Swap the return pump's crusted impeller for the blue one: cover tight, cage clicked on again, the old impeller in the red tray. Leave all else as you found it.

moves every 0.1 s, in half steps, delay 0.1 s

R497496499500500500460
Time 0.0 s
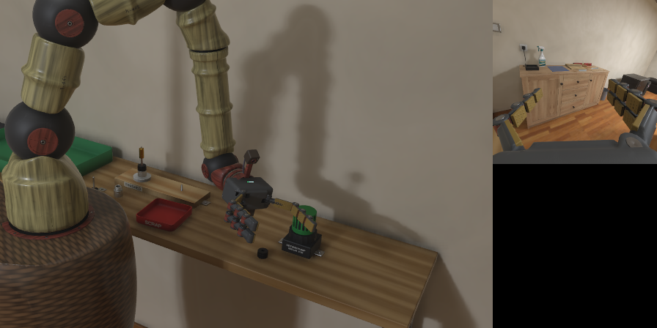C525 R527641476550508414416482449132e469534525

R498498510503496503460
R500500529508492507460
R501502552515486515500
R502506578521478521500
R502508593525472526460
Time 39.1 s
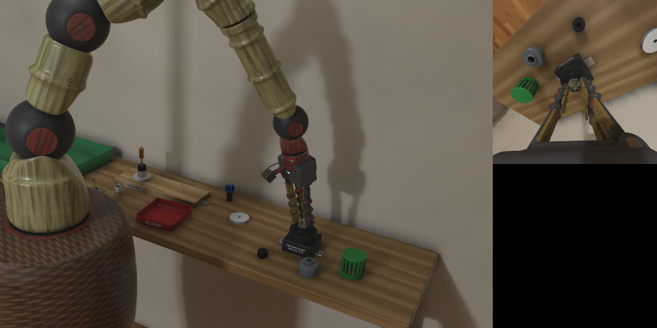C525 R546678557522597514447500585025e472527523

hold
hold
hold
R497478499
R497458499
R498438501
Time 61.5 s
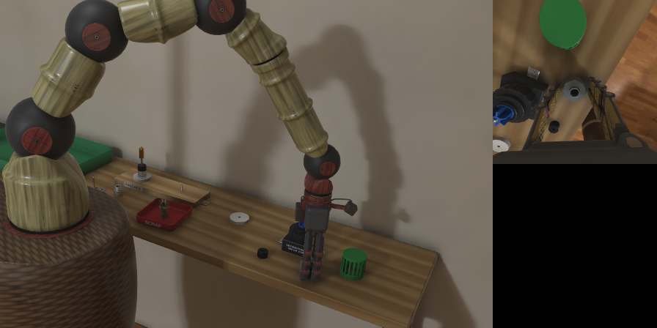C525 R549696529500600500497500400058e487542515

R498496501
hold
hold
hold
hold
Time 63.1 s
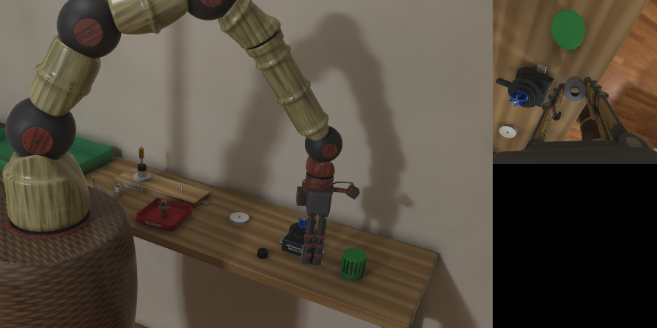C525 R549680530500600500502500400043e479530513

R494426551500488500500
R491454578499488503500
R490482590499490503500
R490496586500492500500
R492506569502494499500
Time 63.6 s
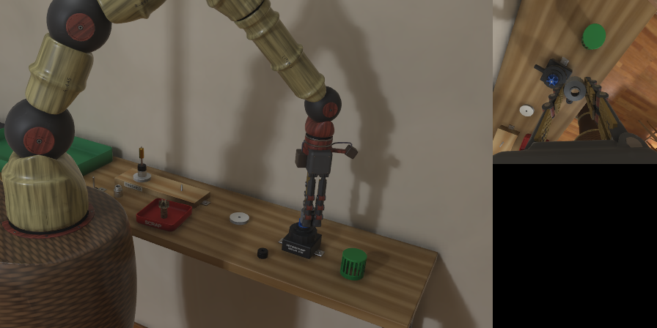C525 R547667547500600499512499401043e474527522

R493512553502494499500
R494526531
R496536515
R498534505
R498526501502500499500
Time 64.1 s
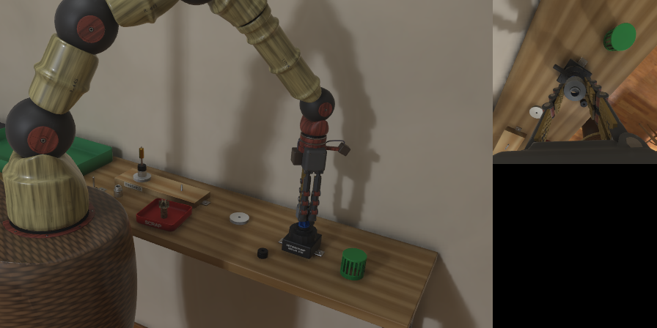C525 R546674557500600499516499401043e477532527

R497518499
R497516497
R497508499
hold
hold
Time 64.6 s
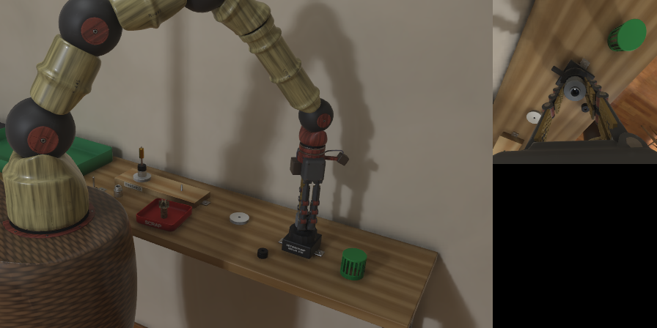C525 R547678557500600500516500401043e479534528

R497502499500524500500
R497502499500554500500
R497502499500582500500
R497502499500600500500
R497502499500608500500
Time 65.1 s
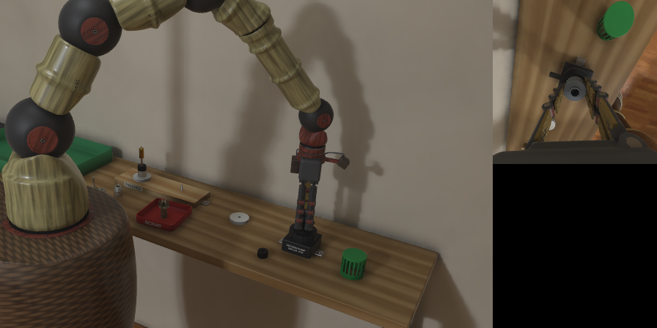C525 R547679557500600500480500402043e479534528

R497502499500610500500
R497502497500612500500
R497502497498612501500
R497502497498610501500
R495502498498610501500
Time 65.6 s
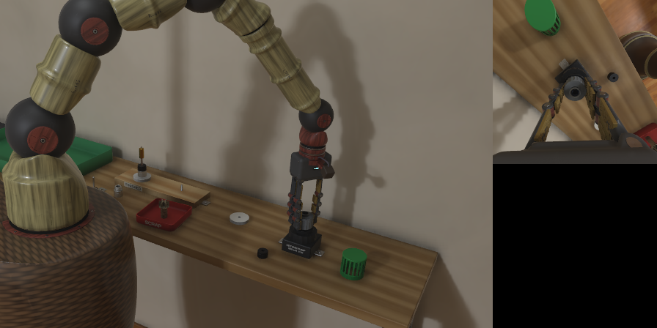C525 R547679557500600501403500475043e479534528

R495502498498612501500
R495502498498612501500
R494502496498612501500
R495502498498610501500
R493502499498610501500
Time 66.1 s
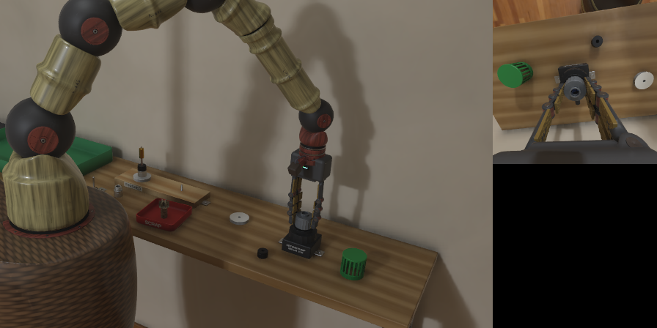C525 R547679557500600501422500562043e479534527

R493502499498612501500
R493502499498612501500
R493502499498612501500
R493502499500610500500
R493502499500610500500
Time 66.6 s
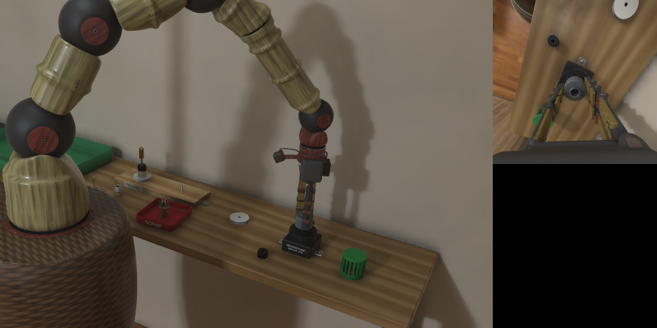C525 R547679557501600500523500597043e478534527

R494502501499612503500
R494502501501612502500
R494502501500612500500
R494502501500610500500
R495502502500610500500
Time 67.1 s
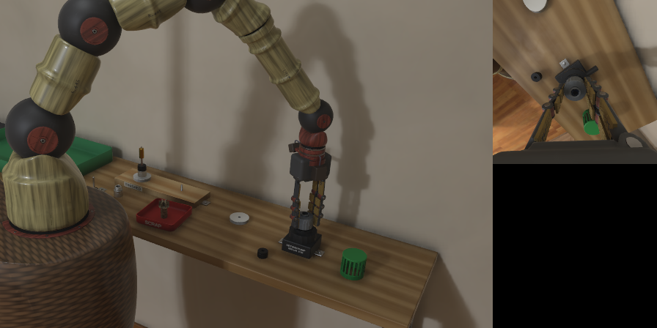C525 R547679557501600500592499540043e478534528

R495500502500612500500
R496500502500612500500
R496500502500608500500
R496500502500590500500
R496500502500568500500
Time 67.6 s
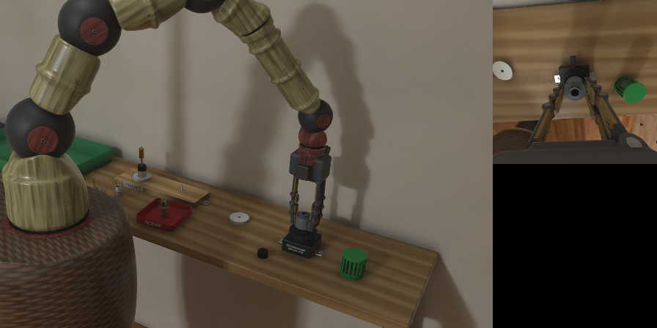C525 R547679557500600500577500436043e478534528

R496500502500538500500
R498500501500514500500
hold
hold
R498500501500500500511
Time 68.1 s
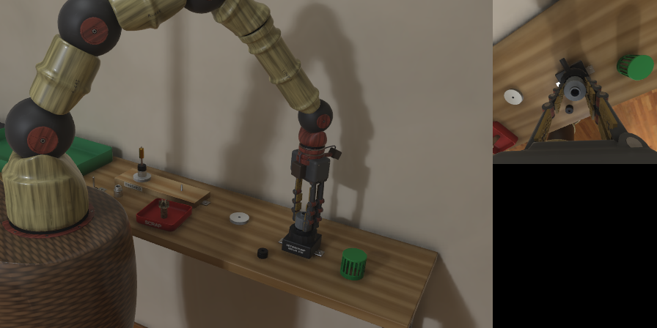C525 R547679557500600500560500420043e478535528

R498498501
hold
R497496499500496500500
R497496499500476500500
R497496499500450500500
R497496499500420500500
R496494500501400502500
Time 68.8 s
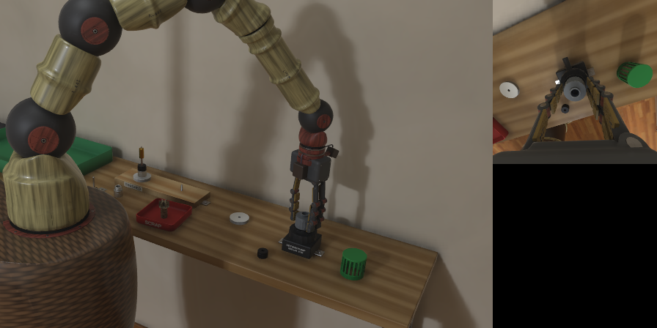C525 R547679557500600500579500439054e478534528

R496496500501392502500
R497496499502390499500
R497498499502390499500
R497496499500392500500
R497496499500392500500
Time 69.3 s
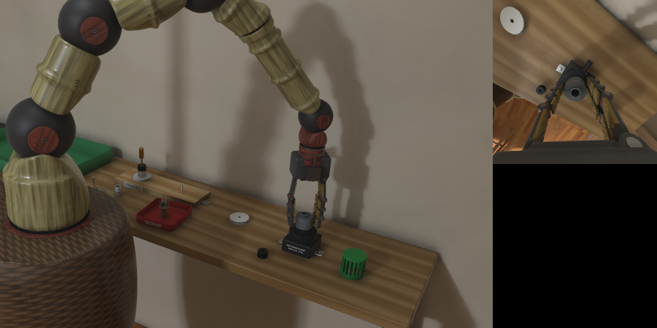C525 R547679557500600500594500534054e478534527

R498496501500390500500
R498496501500390500500
R497496499500390500500
R497496499500390500500
R497498499500390500500
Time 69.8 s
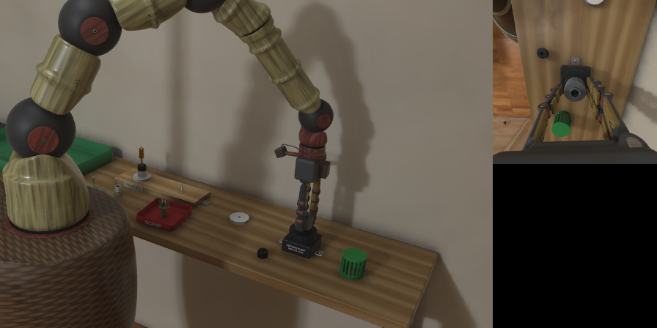C525 R547679557500600500529500596054e478534527

R498498501500390500500
R497496499500392500500
R497496499500392500500
R497496499500390500500
R498496501500390500500
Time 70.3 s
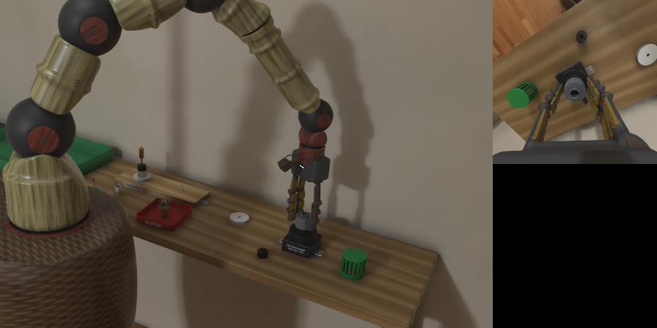C525 R547679557500600500426500567054e478534528

R498496501500390500500
R497496499500390500500
R497498499501390502500
R497496499501390502500
R498496501502392499500
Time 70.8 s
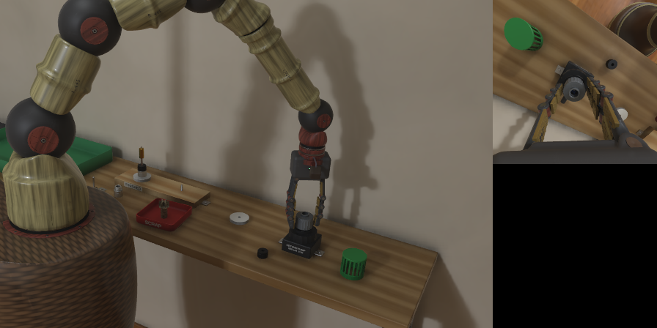C525 R547679557499600500404499471054e479535528

R498496501502392499500
R496496500500390500500
R497496499500390500500
R497496499500394500476
R497498499502410499500
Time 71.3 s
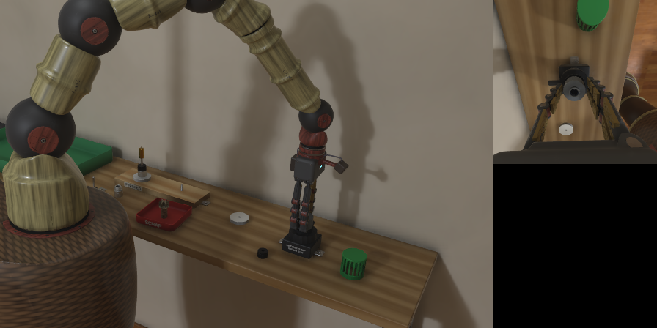C525 R547679557500600500465500406054e478534527

R496498502502434499500
R497496499500464500500
hold
R497496499500498500500
hold
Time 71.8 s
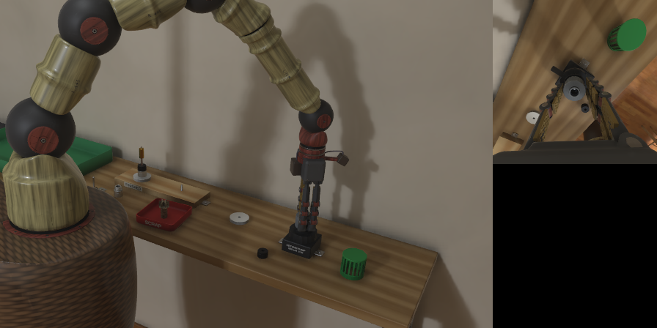C525 R547679557500600500516500401044e478534527

hold
hold
R497498499500526500500
R497498499500554500500
R497498499500580500500
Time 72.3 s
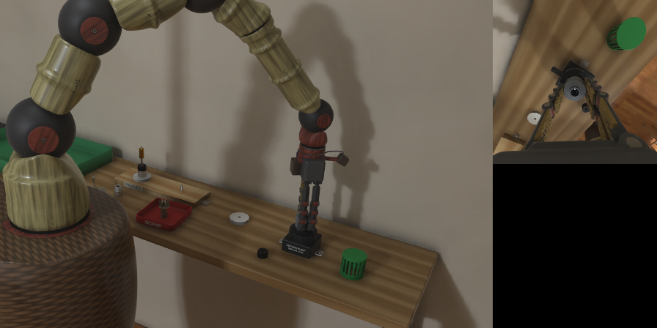C525 R547679557500600500503500400043e478534527

R497498499500600500500
R497498499500608500500
R497498497498610501500
R497498497498610501500
R497498497498610501500
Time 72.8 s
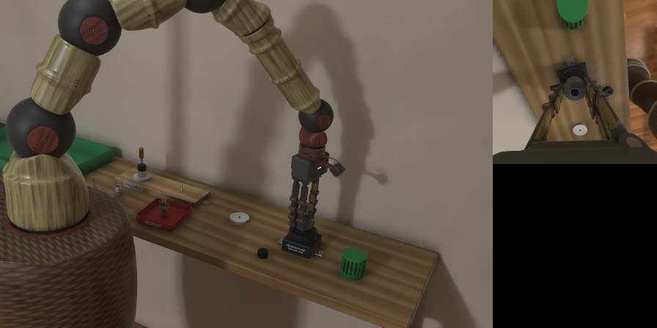C525 R547679557500600500427500431043e478534527

R497498497498610501500
R497498497498610501500
R497498497498610501500
R496498495498610501500
R494498496498608501500
